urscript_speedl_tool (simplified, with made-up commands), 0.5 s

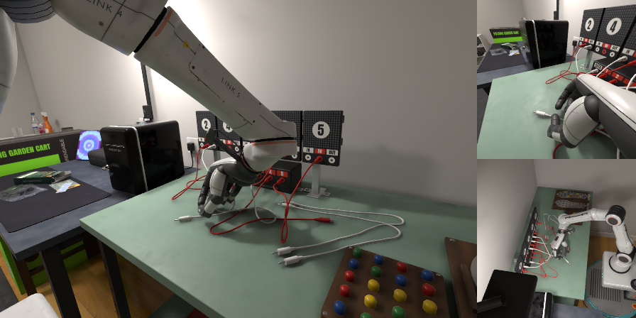R -118 296 550, -55 83 -10, -20 -1 98, 3, tips 25 49 155, 25 85 156, 9 62 105, -14 57 94, -30 56 85. Base. Camera 1097, -2 28 96, 100 6 0

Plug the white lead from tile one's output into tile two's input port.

speedl(in_tool([0.025, -0.002, 0.023, 0.03, -0.03, -0.03]), a=5)
rq_move(248)
set_thumb([0.000, 0.000, 0.000])
set_index([0.000, 0.000, 0.000])
set_middle([0.000, 0.000, 0.000])
set_ring([0.000, 0.000, 0.000])
set_little([0.000, 0.000, 0.000])
set_base([0.000, 0.000, 0.000])
